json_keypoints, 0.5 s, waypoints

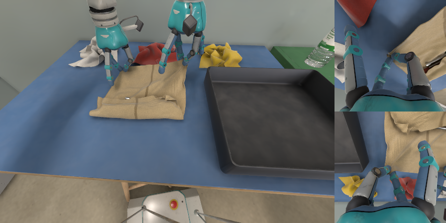R 468 -104 92, -2 0 -100, 85 53 -1, 0, tips 0 -6 125, 75 0 122, 0 3 127, -75 0 122. L 541 83 38, 0 0 -100, -31 -95 0, 0, tips 0 13 122, 85 0 118, 0 0 124, -75 0 122. Base. Head -9 52. Camera 151 -11 278, 61 -9 -79, -15 -99 0
{"right": {"points": [469.4, -104.0, 212.4, 459.1, -108.9, 92.6, 476.1, -98.4, 92.3], "thumb": [0.0, -6.1, 124.5], "index": [75.5, 0.0, 121.7], "middle": [0.0, 3.3, 126.6], "ring": [-75.4, 0.0, 121.8]}, "left": {"points": [540.2, 82.9, 157.9, 537.5, 73.8, 37.8, 543.7, 92.8, 37.9], "thumb": [0.0, 12.5, 121.9], "index": [84.8, 0.0, 117.7], "middle": [0.0, -0.3, 123.6], "ring": [-75.4, 0.0, 121.9]}, "base": [0.0, 0.0, 0.000], "head": [-0.150, 0.902]}

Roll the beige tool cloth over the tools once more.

{"right": {"points": [467.4, -103.6, 212.4, 456.9, -108.6, 92.6, 474.2, -98.2, 92.3], "thumb": [0.0, 11.3, 113.7], "index": [75.5, 0.0, 121.6], "middle": [0.0, -22.4, 109.5], "ring": [-75.6, 0.0, 121.4]}, "left": {"points": [540.7, 84.8, 163.9, 537.7, 75.7, 43.8, 544.0, 94.9, 43.9], "thumb": [0.0, 0.9, 115.6], "index": [85.6, 0.0, 117.2], "middle": [0.0, 19.3, 109.4], "ring": [-75.3, 0.0, 122.0]}, "base": [-0.8, 0.0, 0.000]}
